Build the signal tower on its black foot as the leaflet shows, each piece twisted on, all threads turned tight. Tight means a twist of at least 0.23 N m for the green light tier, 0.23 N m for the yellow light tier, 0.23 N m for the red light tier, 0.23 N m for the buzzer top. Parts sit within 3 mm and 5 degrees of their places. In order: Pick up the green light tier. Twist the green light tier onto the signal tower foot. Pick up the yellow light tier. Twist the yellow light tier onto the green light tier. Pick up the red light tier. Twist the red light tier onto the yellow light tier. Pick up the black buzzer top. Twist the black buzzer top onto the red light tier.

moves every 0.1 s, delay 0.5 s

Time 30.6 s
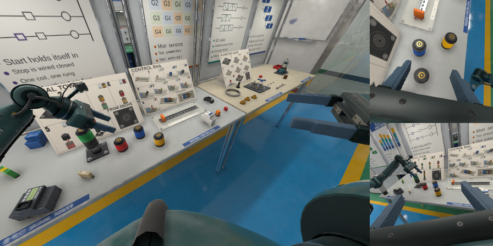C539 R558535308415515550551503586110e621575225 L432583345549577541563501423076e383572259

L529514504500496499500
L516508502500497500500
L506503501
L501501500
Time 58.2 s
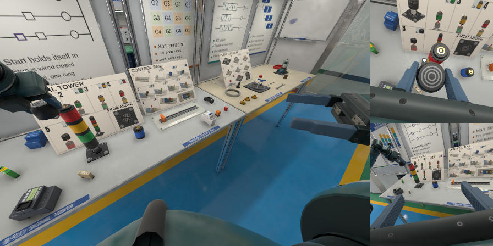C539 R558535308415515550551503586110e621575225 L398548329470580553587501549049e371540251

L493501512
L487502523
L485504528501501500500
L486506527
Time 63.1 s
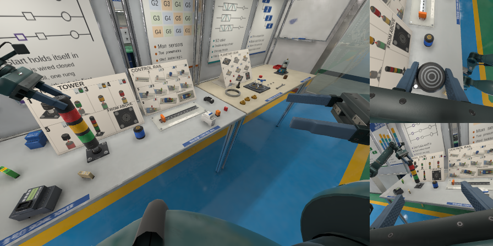C539 R558535308415514550551503586110e621575225 L397554343554579528546499411055e376544261

L493491498500501500500
L482476494500502500500
L481467485501496500500
L488467475501487500500
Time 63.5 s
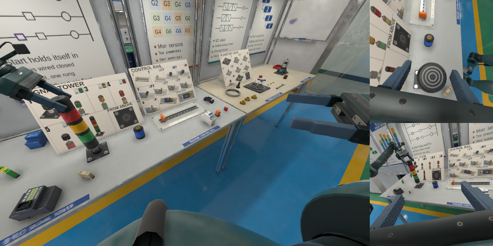C539 R558535308415515550551503586110e621575225 L397554343555579528546499411076e376544261

L500484470502481499500
L513508472502478498500
L522526473502476498500
L525538473502475498500
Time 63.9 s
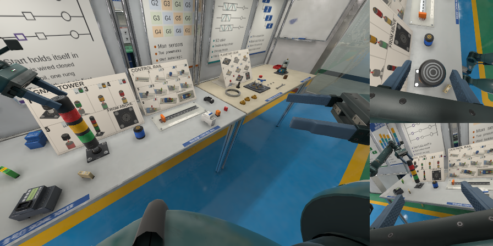C539 R558535308415515550551503586110e621575225 L393548341555579527545499411076e375540260

L526548471502475498500
L524550473501477498500
L521545477501481498500
L516535483501486498500
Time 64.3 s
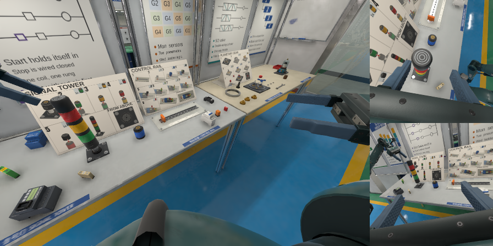C539 R558535308414515550551503586110e621575225 L394545330546577544569501427076e368543239

L510524488501491498500
L505513494500495499500
hold
hold
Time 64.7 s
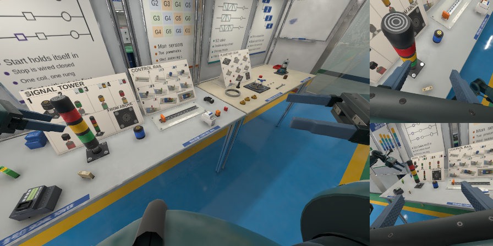C539 R558535308414514550551503586110e621575225 L404564319528575560590502456076e366540215

hold
hold
hold
hold
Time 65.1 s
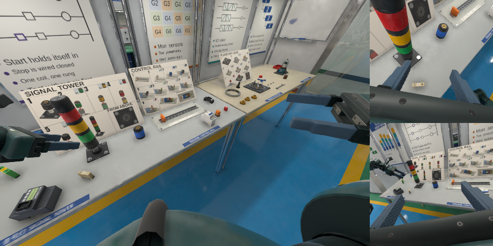C539 R558535308415515550551503586110e621575225 L408572314522574563594500467076e367538211

hold
hold
hold
hold
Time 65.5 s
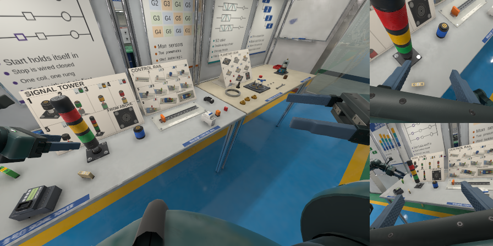C539 R558535308415515550551503586110e621575225 L408572314522574563594500467076e367538211

hold
hold
hold
hold
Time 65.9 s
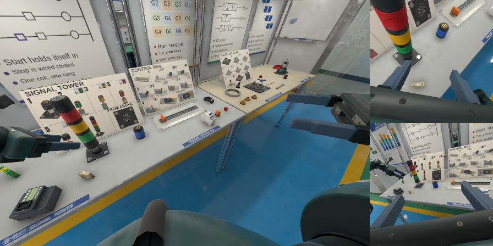C539 R558535308415515550551503586110e621575225 L408572314522574563594500467076e367538211

done
